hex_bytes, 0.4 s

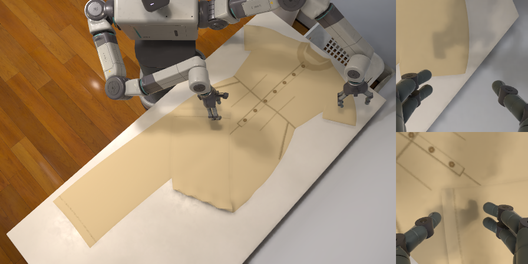R 86 1216 500, 36 93 -12, -13 -8 -99, 57, tips 0 -38 145, 12 37 146, -12 37 146. L 701 1230 538, 36 90 -23, 91 -40 -12, 83, tips 0 51 146, 12 -50 147, -12 -49 147. Camera 1351, 0 95 31, 100 0 0

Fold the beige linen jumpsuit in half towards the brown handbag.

7567DC9A37EB8067F78A680080080080080080080080080085A73E99480080080055B800800800800800800800800800
